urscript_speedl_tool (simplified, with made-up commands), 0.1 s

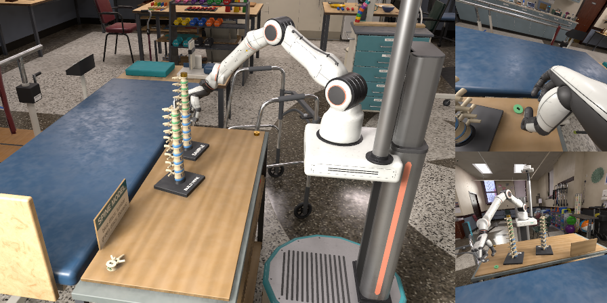R -209 817 1820, -20 94 -29, -85 -2 53, 20, tips 24 38 155, 24 96 157, 9 62 105, -14 57 94, -30 55 84. Base. Camera 903, 0 48 88, 100 0 0

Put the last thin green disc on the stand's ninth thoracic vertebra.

speedl(in_tool([-0.018, -0.011, 0.090, -0.01, 0.02, 0.03]), a=5)
rq_move(217)
set_thumb([0.000, 0.000, 0.000])
set_index([0.000, 0.000, 0.000])
set_middle([0.000, 0.000, 0.000])
set_ring([0.000, 0.000, 0.000])
set_little([0.000, 0.000, 0.000])
set_base([0.000, 0.000, 0.00])
